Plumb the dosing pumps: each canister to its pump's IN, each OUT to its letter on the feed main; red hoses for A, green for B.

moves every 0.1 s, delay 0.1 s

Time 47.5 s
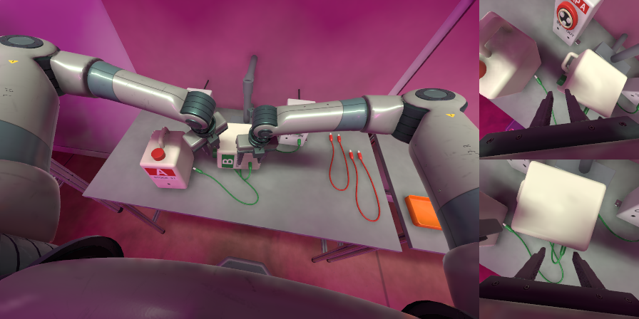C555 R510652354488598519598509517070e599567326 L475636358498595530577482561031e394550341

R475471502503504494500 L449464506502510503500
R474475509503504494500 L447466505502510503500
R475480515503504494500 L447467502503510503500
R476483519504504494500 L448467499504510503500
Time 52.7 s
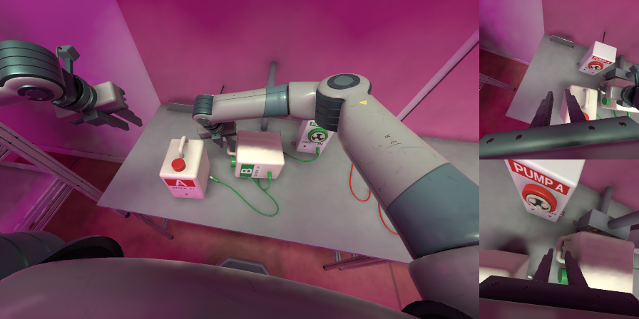C555 R488653375516594530599483501030e557565334 L421601352503589546595483527031e344545283

hold
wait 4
R502499499
R502499500
hold
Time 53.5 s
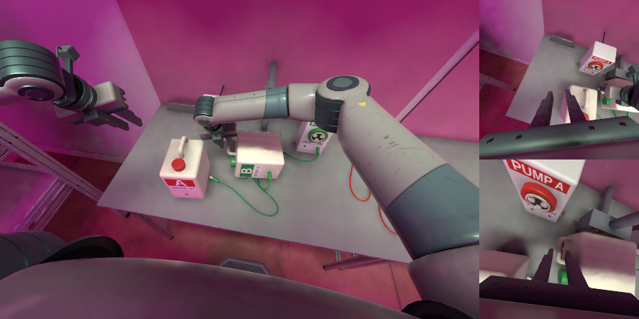C555 R489654376515594530599484501030e557566333 L421601352503589546595483527031e344545283

hold
hold
R502505500
R503511501500500501500
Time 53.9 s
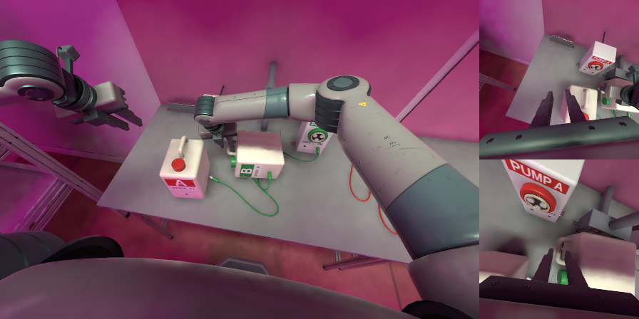C555 R489654376515594530599484501030e557566333 L421601352503589546595483527031e344545283

R504517503
R504519504
R504519504
R503516504500500500500
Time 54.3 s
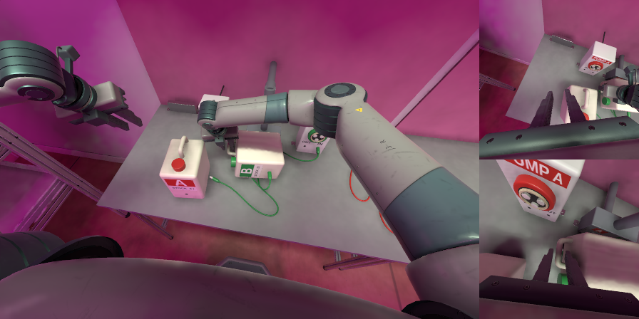C555 R490661378515594530599484501030e558570333 L421601352503589546595483527031e344545283

R503513504
R502510502
R502505501
hold
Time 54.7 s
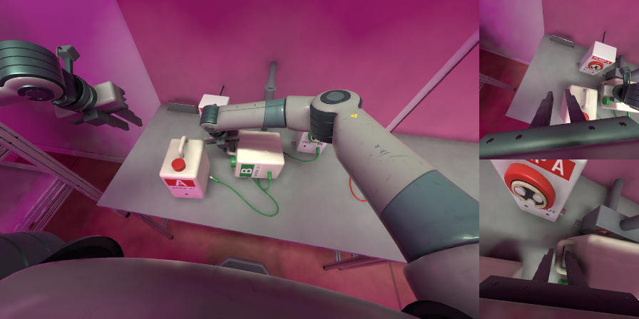C555 R490666379515594529599484501030e557574332 L421601352503589546595483527031e344545283

R501500499
R501499499500500500470
hold
hold
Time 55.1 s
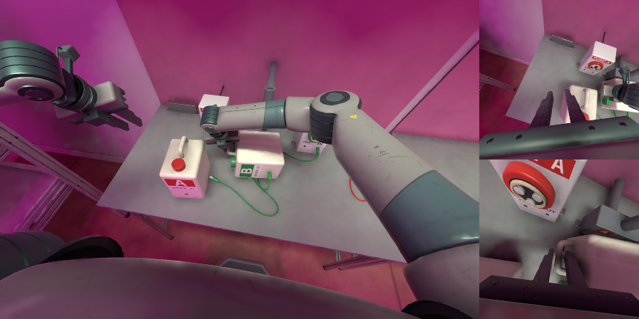C555 R490666379515594529599484501016e557574332 L421601352503589546595483527031e344545283

hold
hold
hold
R503491499500499504500
R506484499500499509500e526490503
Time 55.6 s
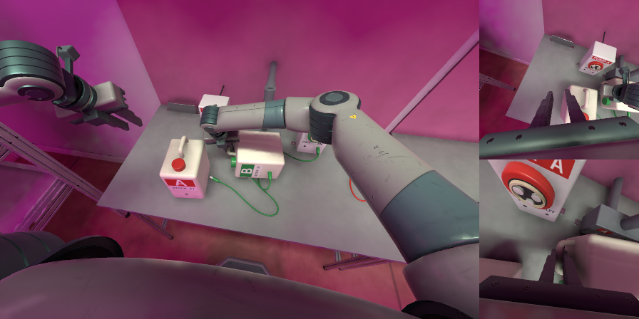C555 R491666379515594529599484500016e557574332 L421601352503589546595483527031e344545283

R509476499500499513500
R511471499500499515500
R513470499500498515500
R513471499500498515500
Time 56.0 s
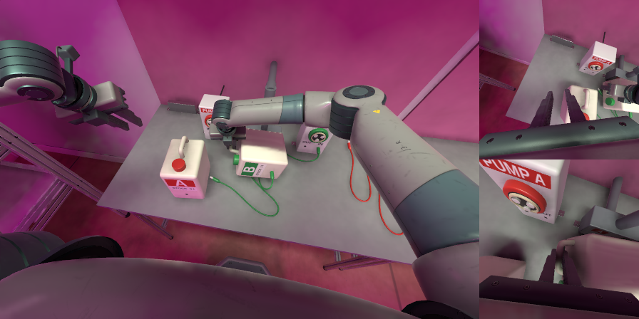C555 R493660379502596530600498500016e568571332 L422601352503589546595483527031e344545282

R513472499500499515500
R513472500500499515500
R513473500500499515500
R512473500500499515500
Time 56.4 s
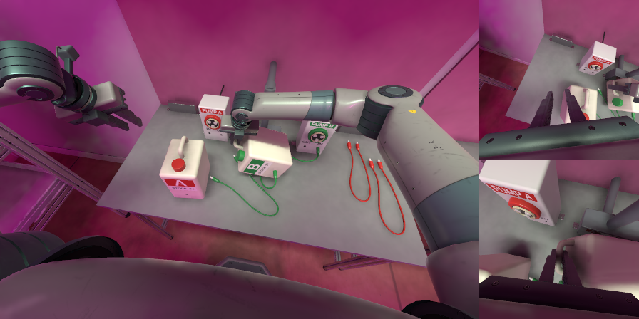C555 R497652379485594529599516500016e584570331 L421601352503589546595483527031e344545282

R511474499500499515500
R511474499501499515500e539499487
R510474499501499516500
R509474499501499516500
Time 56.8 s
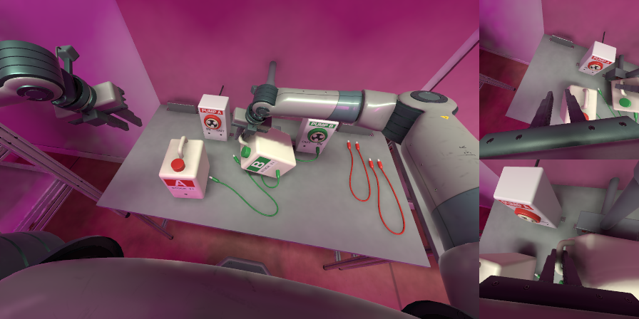C555 R501645379470591529595532500016e598570327 L421601352503589546595483527031e343545282

R508474498501499516500
R508474498501499516500
R509474498501500516500
R511472497501501516500
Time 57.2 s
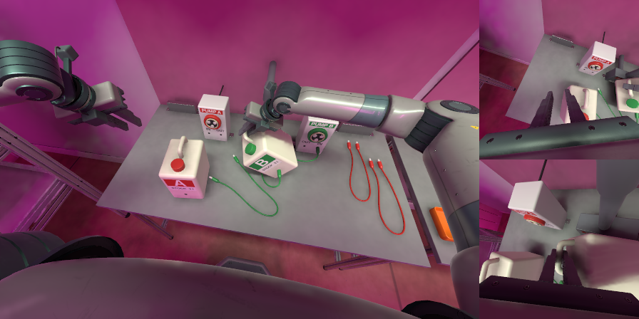C555 R505639378454584528588548501016e610572321 L421601352503589546595483527031e343545282

R512474495501501516500
R512475495502502516500
R513478495502501514500 L501498497
R513479494502501514500
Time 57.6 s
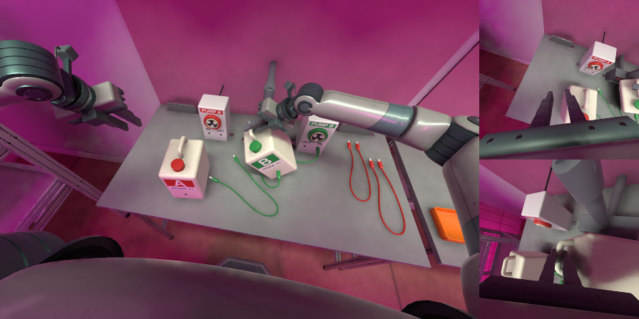C555 R509633377438574527577564501016e621576313 L421601352503589546595483527031e343545281

R515479494501501514500e523510478
R517480494501501514500e522509478
R518480493501501514500e521509477
R519480492501501513500e520511476
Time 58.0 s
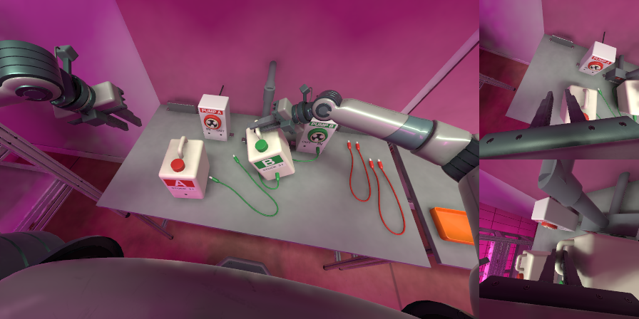C555 R515629376426562527564576501016e630580305 L421601352503589546595483527031e343545281

R520479491501501513500e518514475
R520477489500501514500e518515473
R521474487500501515500e517516472
R521471486499501515500e515515472
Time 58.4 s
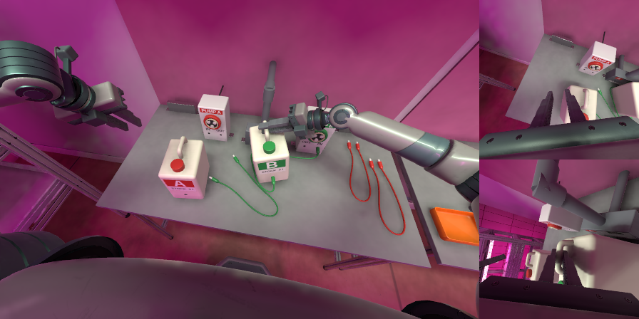C555 R522626372417549529551586501016e637587294 L421601352503589546595483527031e343545281

R524472483499500514500e515516469
R526471478499500514500e514517467
R525474472499500514500e515516464
R523478467498500512500e515511464
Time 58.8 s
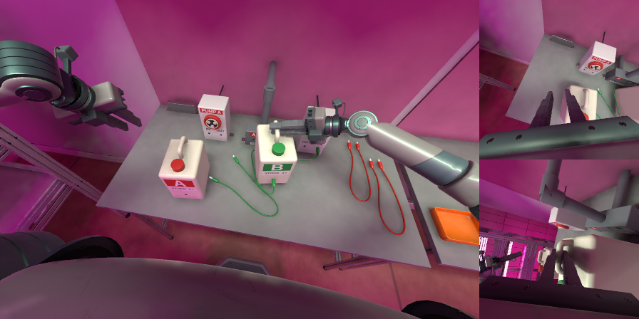C555 R530620367411535529537593502016e644593282 L421601352503589546595483527031e343545281

R521482464498500509500e515507465
R519485464498500508500e514504467
R515486469e512503471
R512487475499500505500e508501478
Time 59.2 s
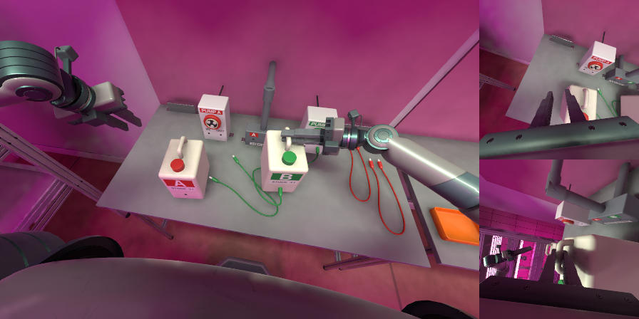C555 R538617355408527529528596501016e650596268 L421601352503589546595483527031e343545281

R507488484499499504500e504501488
R504489490e501501495
R501490495498500503500e500500500
Re499501501
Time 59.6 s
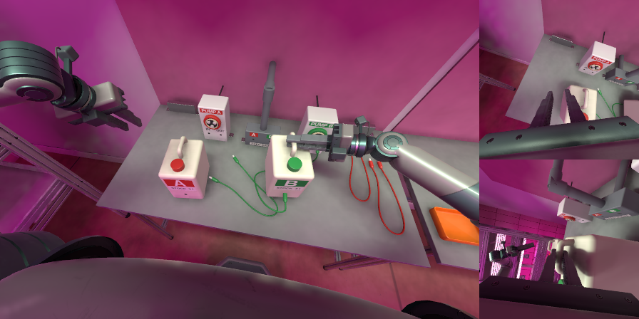C555 R540617350407525528526596502016e653596262 L421601352503589546595483527031e343545282

Re499500503
R500491497498500503500e499500503
R500491497497500503500e499500503
R501491498497500503500e498500503
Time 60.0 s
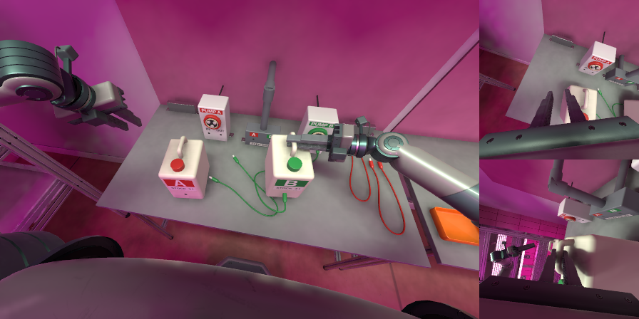C555 R540616350407524529525597501016e653596261 L421601352503589546595483527031e343545281

Re498500503
hold
R502491498
R513492496497501502500
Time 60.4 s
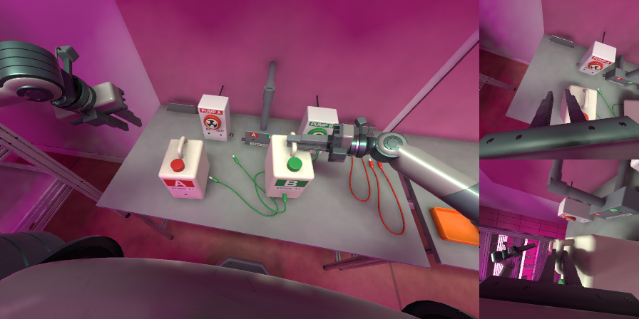C555 R540617350407524529525597501016e653597261 L421602352503589546595483527031e343545281

R525492494496501502500
R538493492495501501500e511490482
R545493491e513486481
R548492492496501501500e513486479
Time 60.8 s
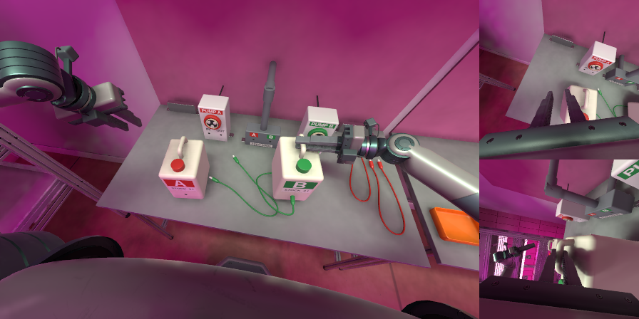C555 R549617349407525528525597498016e655595257 L421602352503589546595483527031e343545281

R548494492496502501500e511487479
R547494492e509488482
R547494493496502502500e508489483
R547495494e507490486
